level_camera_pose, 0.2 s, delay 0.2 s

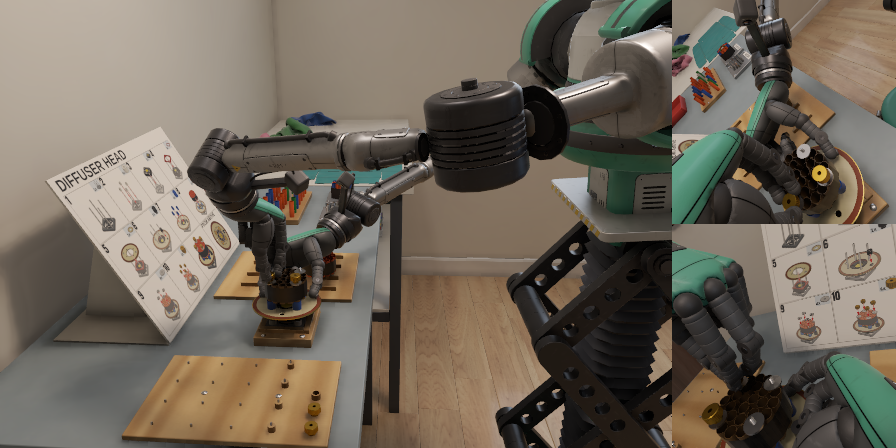R -86 418 843, -8 51 -86, -100 -1 9, 44, tips 18 7 125, 16 88 126, 6 44 72, -10 41 64, -21 39 58. L -110 364 804, 0 100 -2, -29 -2 -96, 8, tips 15 -34 124, 24 -57 125, 6 -57 124, -10 -43 56, -22 -42 51. Base. Camera 1296, -1 34 94, 100 2 0
R478604461492551414400499509044t500500500i500500500m500500500r500500500l500500500 L472591451500600498471498404008t500500500i500500500m500500500r500500500l500500500 B500500500

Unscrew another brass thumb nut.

R478605461492551415400499509044t497500500i499500500r500500499 L472591451501600500547499412000t502488496i499507498m500507497
